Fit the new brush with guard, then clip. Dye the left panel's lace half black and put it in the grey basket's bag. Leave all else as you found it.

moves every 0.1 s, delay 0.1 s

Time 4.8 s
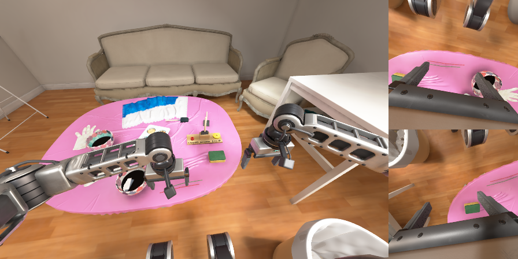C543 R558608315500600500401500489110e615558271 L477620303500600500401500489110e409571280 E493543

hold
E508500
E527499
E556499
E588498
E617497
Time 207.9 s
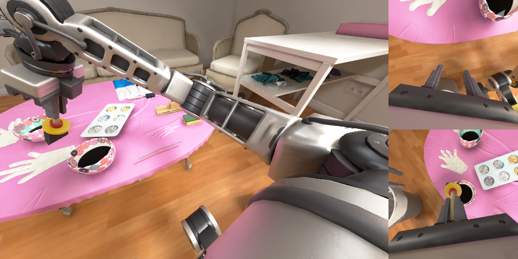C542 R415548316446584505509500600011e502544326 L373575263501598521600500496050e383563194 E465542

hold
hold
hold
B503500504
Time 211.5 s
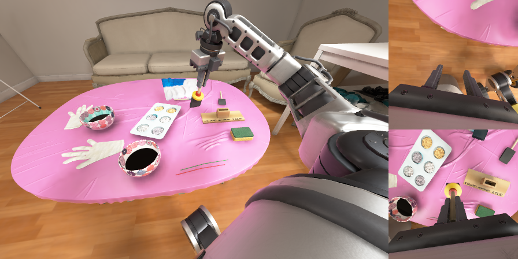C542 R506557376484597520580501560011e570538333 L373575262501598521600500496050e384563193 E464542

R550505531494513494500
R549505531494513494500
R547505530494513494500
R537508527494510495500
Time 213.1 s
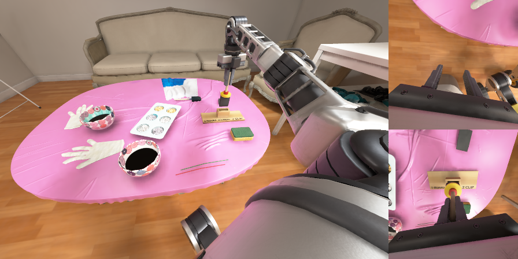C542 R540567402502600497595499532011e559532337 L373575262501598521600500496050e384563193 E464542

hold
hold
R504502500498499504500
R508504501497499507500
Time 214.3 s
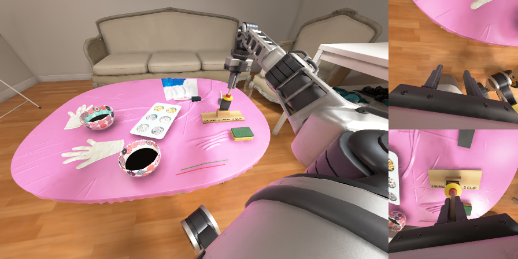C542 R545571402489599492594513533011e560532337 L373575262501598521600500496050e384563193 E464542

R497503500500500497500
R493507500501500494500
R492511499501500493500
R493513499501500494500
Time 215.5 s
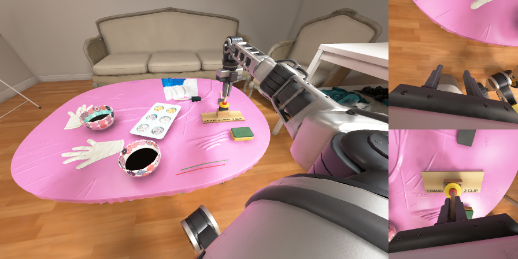C542 R540582402502600494594500533011e558538337 L373575262501598521600500496050e384563193 E464542

R500500500500500500533
hold
hold
hold
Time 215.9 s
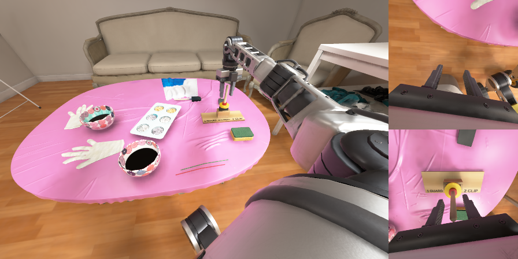C542 R540582402502600494594500533044e558538337 L373575262501598521600500496050e384563193 E464542

hold
hold
hold
hold
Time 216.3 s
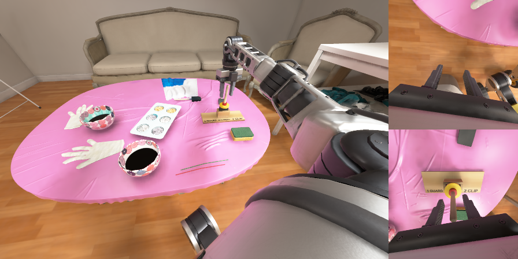C542 R540582402502600494594500533044e558538337 L373575262501598521600500496050e384563193 E464542

R500498500501500500500
R500485499503500501500
R500471498506500502500
R499464495509500503500
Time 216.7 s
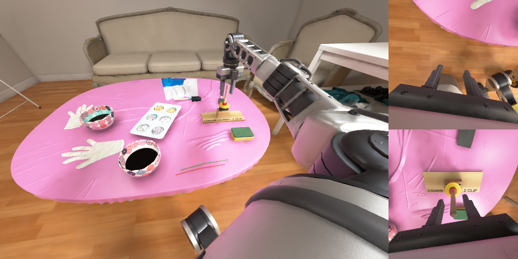C542 R540578402501600497594500533044e560537336 L373575262501598521600500496050e384563193 E464542

R499464490510500504500
R500465483513500505500
R499466477515500506500
R499466473517500506500
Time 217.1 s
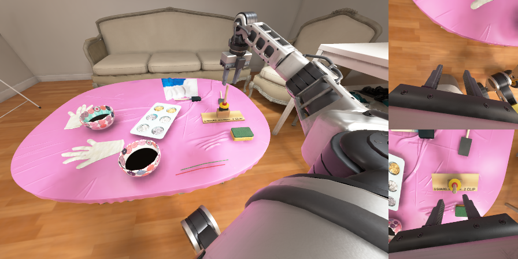C542 R540562396495599515594500533044e573536332 L373575262501598521600500496050e384563193 E464542

R499468473516500506500
R499480482509500504500
R499494494503500502500
hold
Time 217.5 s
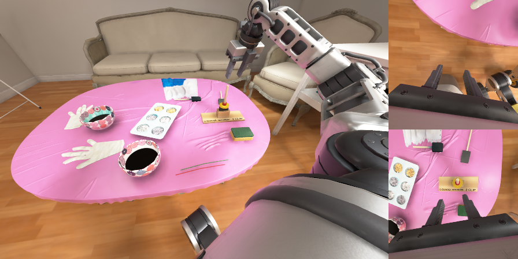C542 R540551387489594533594500533044e588534323 L373575262501598521600500496050e384563193 E464542

hold
R500500500
hold
hold
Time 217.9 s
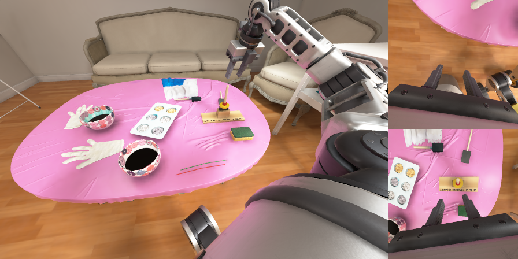C542 R539552387489594533594500533044e589534322 L373575262501598521600500496050e384563193 E464542

hold
hold
hold
hold
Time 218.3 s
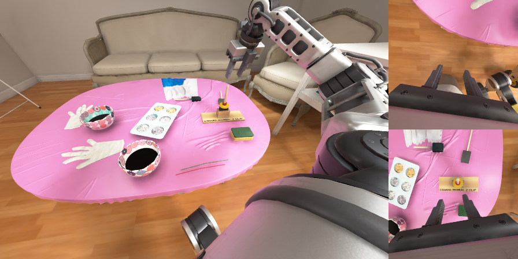C542 R539551387489594533594500533044e589534322 L373575262501598521600500496050e384563193 E464542

hold
hold
hold
hold
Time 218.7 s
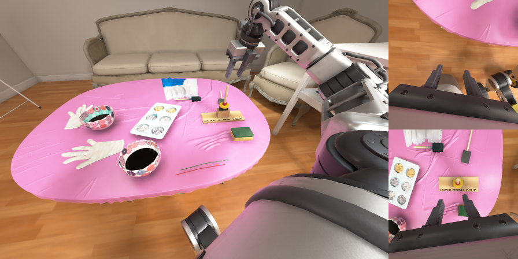C542 R539551387489594533594500533044e589534322 L373575262501598521600500496050e384563193 E464542

hold
hold
hold
hold
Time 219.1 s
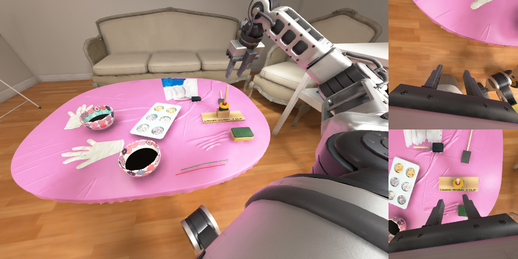C542 R539551387489594533594500533044e589534322 L373575262501598521600500496050e384563193 E464542

done
